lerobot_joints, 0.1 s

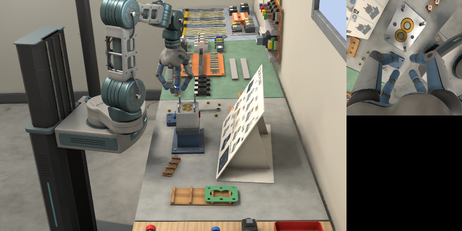R joints 41 -112 -3 118 0 65 -110, 280 173 1008, 0 0 -100, -100 -3 0, 45, tips 0 -32 158, 32 0 158, 0 32 158, -31 0 157. Torso joints 584. Base. Camera 767 -1436 1713, -27 86 -44, 96 27 -5
{"j1.pos": 41.1, "j2.pos": -112.4, "j3.pos": -2.7, "j4.pos": 118.0, "j5.pos": -0.1, "j6.pos": 64.8, "j7.pos": -110.0, "grip.pos": 28, "thumb_x.pos": 0.0, "thumb_y.pos": -31.9, "thumb_z.pos": 157.8, "index_x.pos": 31.8, "index_y.pos": 0.0, "index_z.pos": 157.7, "middle_x.pos": 0.0, "middle_y.pos": 31.7, "middle_z.pos": 157.5, "ring_x.pos": -31.5, "ring_y.pos": 0.0, "ring_z.pos": 157.3, "t1.pos": 584.4, "forward.pos": 0.0, "left.pos": 0.0, "turn_left.pos": 0.0}

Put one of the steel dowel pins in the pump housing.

{"j1.pos": 41.2, "j2.pos": -112.3, "j3.pos": -2.7, "j4.pos": 118.0, "j5.pos": -0.2, "j6.pos": 64.8, "j7.pos": -110.1, "grip.pos": 31, "thumb_x.pos": 0.0, "thumb_y.pos": -36.9, "thumb_z.pos": 159.3, "index_x.pos": 38.8, "index_y.pos": 0.0, "index_z.pos": 159.2, "middle_x.pos": 0.0, "middle_y.pos": 36.7, "middle_z.pos": 159.0, "ring_x.pos": -39.5, "ring_y.pos": 0.0, "ring_z.pos": 159.3, "t1.pos": 584.4, "forward.pos": 0.0, "left.pos": 0.0, "turn_left.pos": 0.0}
